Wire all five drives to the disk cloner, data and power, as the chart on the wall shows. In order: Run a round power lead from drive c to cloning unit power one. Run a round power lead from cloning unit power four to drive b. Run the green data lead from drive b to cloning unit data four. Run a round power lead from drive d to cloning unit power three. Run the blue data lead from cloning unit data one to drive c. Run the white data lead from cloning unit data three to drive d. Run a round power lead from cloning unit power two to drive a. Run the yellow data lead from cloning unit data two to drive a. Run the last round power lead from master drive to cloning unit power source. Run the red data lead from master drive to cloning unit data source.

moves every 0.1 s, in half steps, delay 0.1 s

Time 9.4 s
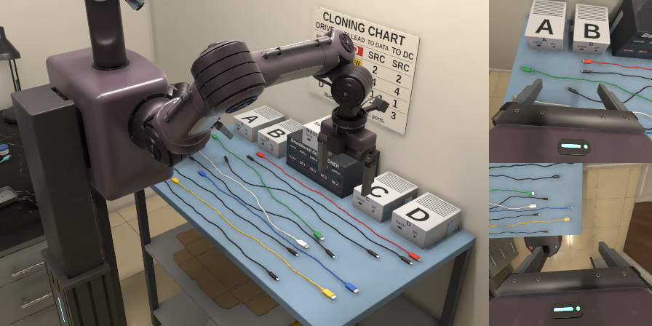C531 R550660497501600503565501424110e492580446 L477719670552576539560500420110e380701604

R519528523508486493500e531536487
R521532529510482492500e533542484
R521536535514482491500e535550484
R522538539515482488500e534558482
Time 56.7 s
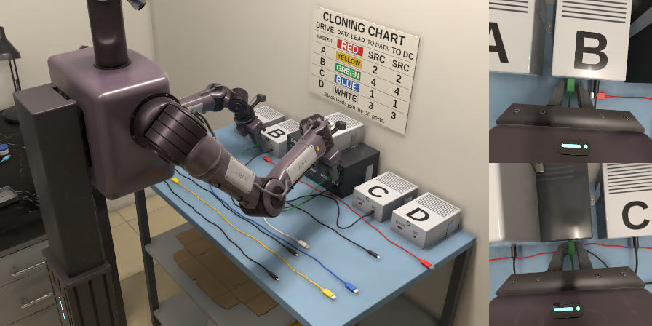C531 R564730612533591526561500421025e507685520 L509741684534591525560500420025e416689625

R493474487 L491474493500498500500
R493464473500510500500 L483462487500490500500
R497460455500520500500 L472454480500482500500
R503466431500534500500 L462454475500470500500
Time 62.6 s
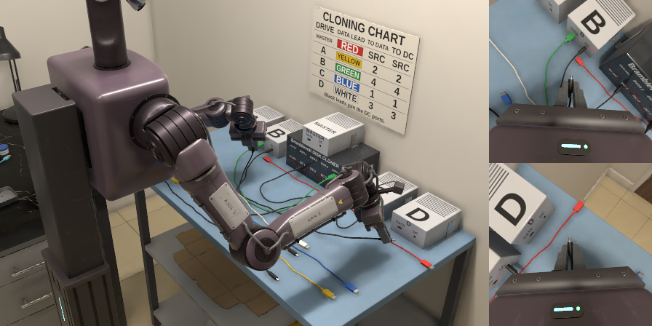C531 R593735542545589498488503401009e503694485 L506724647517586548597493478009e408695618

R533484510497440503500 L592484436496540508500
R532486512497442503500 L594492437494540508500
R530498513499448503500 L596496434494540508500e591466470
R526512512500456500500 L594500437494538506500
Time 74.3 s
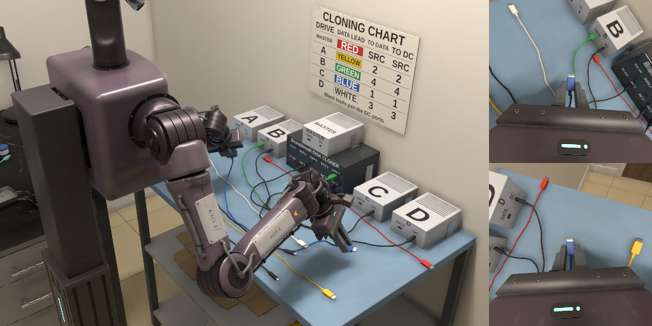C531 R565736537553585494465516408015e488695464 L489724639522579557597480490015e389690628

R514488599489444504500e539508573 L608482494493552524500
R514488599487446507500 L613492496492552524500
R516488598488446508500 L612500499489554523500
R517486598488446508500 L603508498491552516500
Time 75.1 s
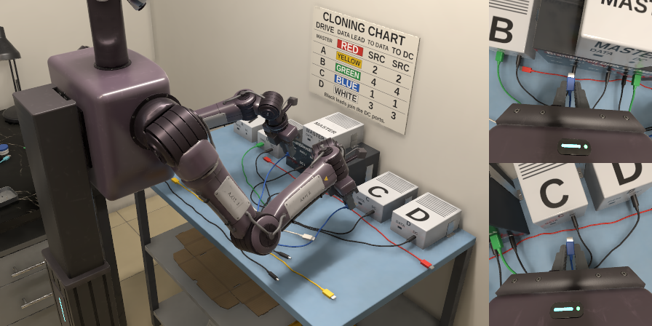C531 R573733579538591518544500410015e503693499 L534725638531591528567500425015e430690611

R512534528502478499500 L505522507499508498500
R508532512502486499500 L499512503
R505522502 L496504501500500500500
R502510499500498500500
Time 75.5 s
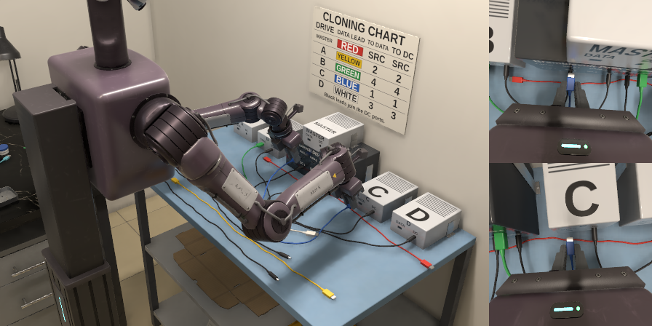C531 R576740587533591525560500420015e509689502 L538730639534591525561500420015e431688614

hold
hold
hold
hold
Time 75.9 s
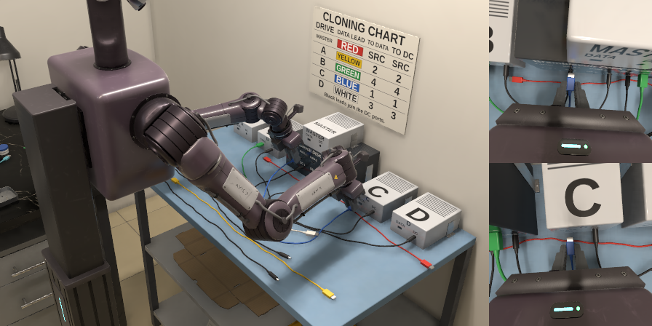C531 R577742587533591526561500421015e509689502 L538730639534591525561500421015e431688614

hold
hold
R496498499
hold
hold
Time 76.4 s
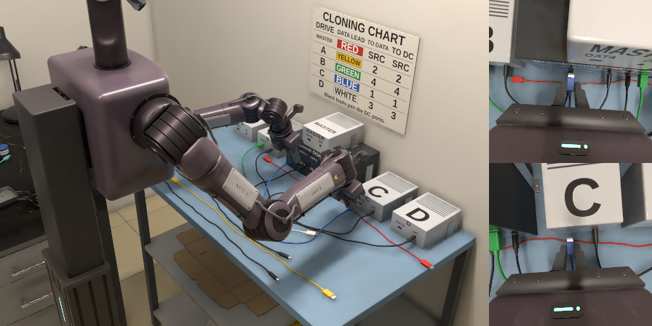C531 R577742587533591526561500421015e509689502 L538730639534591525561500421015e431688614

hold
hold
hold
R498496501 L498498501
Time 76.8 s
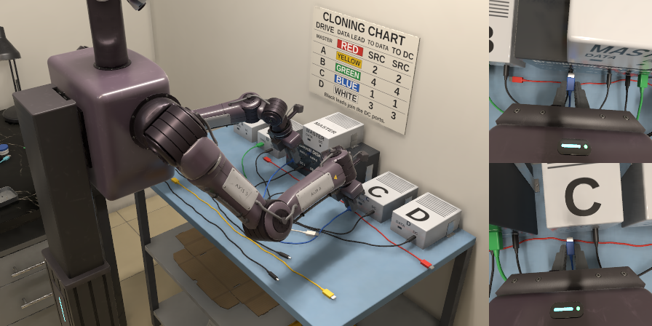C531 R576742587533591526561500421015e509689502 L538730639534591525561500421015e431688614

R504496505 L502498506
R510496509 L507498508
R513498512 L510498511
R512498511 L512498511
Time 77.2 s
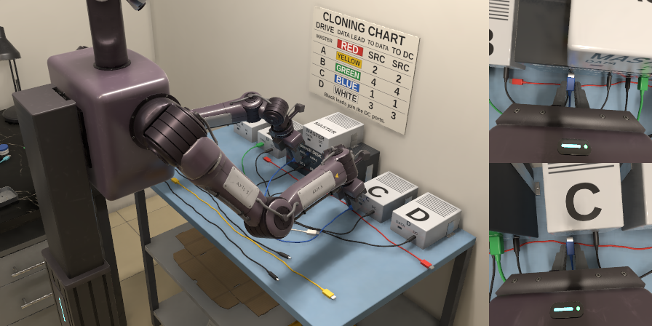C531 R578742589533591525561500421015e510688503 L539730640533591525561500421015e433687614

R512496511 L512498511
R515498512 L515500514
R518498515 L518500515
R518498515 L519500517
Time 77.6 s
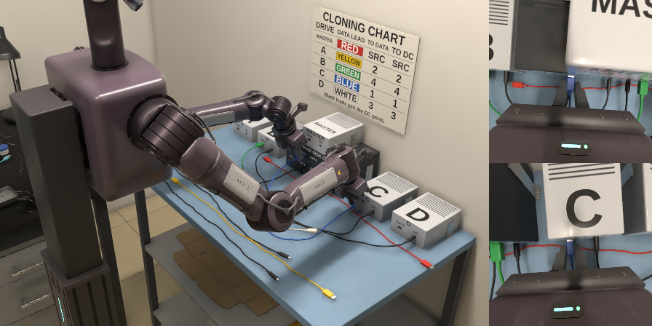C531 R580741590532591525561500421015e512686507 L541730642533591525561500421015e436685615

R515498514
L513500512
hold
hold
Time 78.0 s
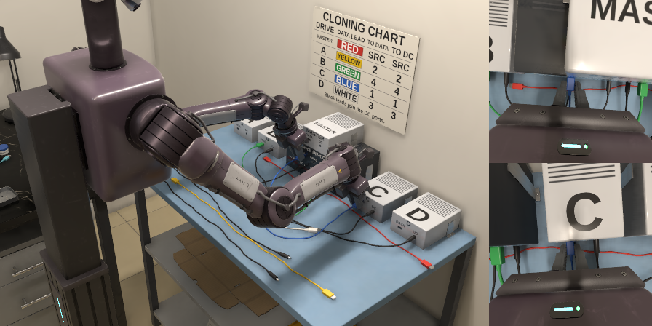C531 R581741591532592524561500421015e513684508 L541730642532591525560500420015e437683615

R503498503 L504500505
R497498499503500497510 L497500499502500495510
R495498498 L496500499
L496500499
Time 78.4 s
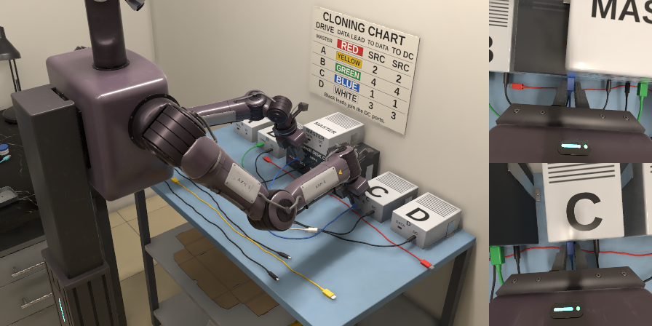C531 R581741591533591525561500421015e512685507 L541730642533591525560500420015e436685615

hold
hold
hold
R495494498 L495494498
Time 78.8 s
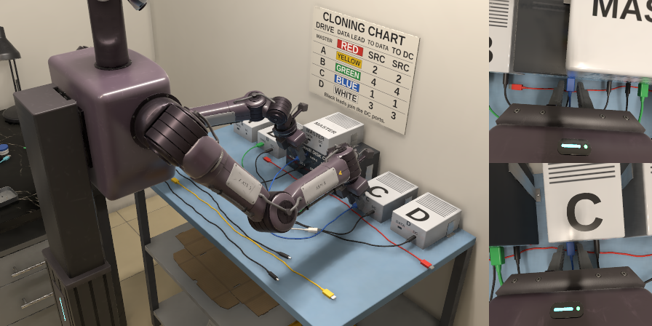C531 R581742591533591526561500421025e512686506 L541731642534591526560500420025e435685615

R492486496 L492486496
R489476493500502500500 L488476496500498500500
R482462485500508500500 L477464500500494500500
R473454478500514500500 L460460506500488500500
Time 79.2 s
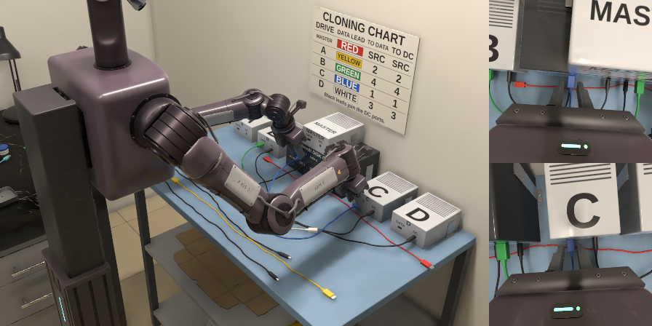C531 R579738590534591525560500420025e511687505 L539727641533591526561500421025e434686614

R460458470500524500500e476520492 L437466520500478500500
R453466462502536499500 L420476532500468500500
R449476457504546494500 L409486543500462500500
R445486453507552491500 L403494549501458497500
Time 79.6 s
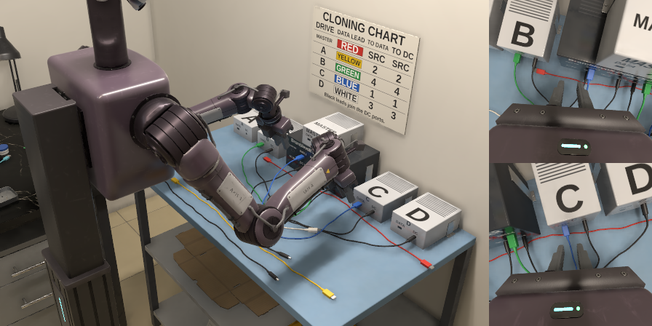C531 R571730582539590519541501409025e504692502 L525720647528590532575500434025e427691612

R445492452513554489500 L402500554504456494500
R445492452515554488500 L402500554506456492500
R447496451517554488500 L402500554505456490500
R447502451519552489500 L404502553504456488500
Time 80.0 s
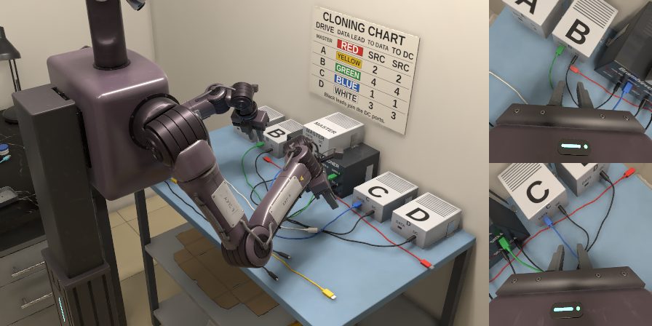C531 R559728572552585508501509400025e498696488 L504720658521588542592496462025e412697614

R447510451520552491500 L406508552504458488500
R449516452521552495500 L407514554503458490500
R449520452516554503500 L410522557503456490500
R449524452508552512500 L412526558502456489500
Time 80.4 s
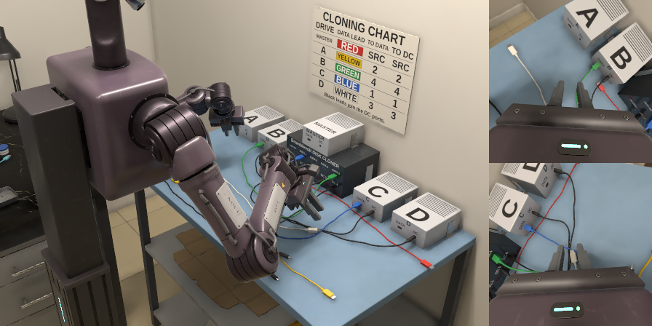C531 R548730561558581499464525410025e501692474 L483723671513586550599489494025e395698616

R453522457503546516500 L413528560500458487500
R460518463501540515500e459526517 L411530559498458488500
R472512474500530511500 L412530558497458491500
R483508483498518507500 L416528557495460493500
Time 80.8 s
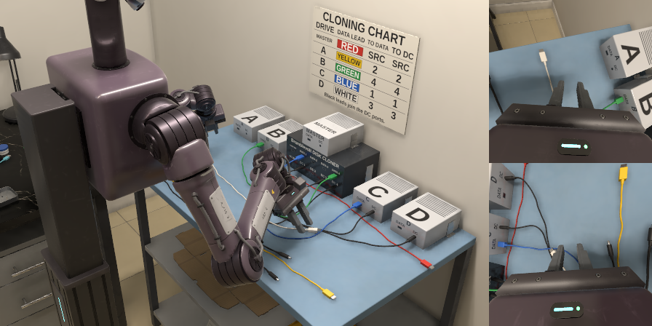C531 R538735553546587483434521428025e493696474 L464730684504585552594480526025e383697615

R492504490499508503500 L422524551492462496500
L434520542494468500500
R499498498 L455514529494478502500
L470508517496486501500
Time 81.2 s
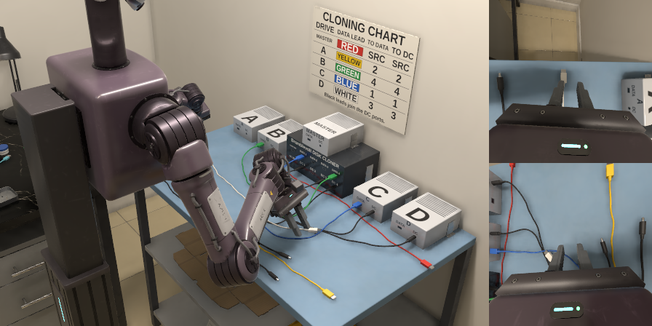C531 R537736551543588480429520432025e491697475 L449735695493588547584480551025e382698613

L486502507
L496498499500498500500
hold
hold
hold
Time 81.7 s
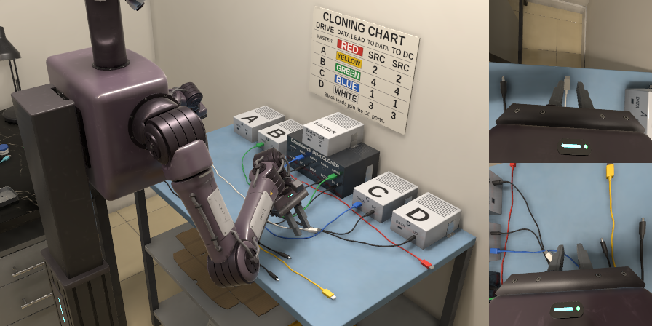C531 R537736551543588480429520432025e491697475 L446736697490589545581481555025e383698614

hold
R501500497
R503500497
hold
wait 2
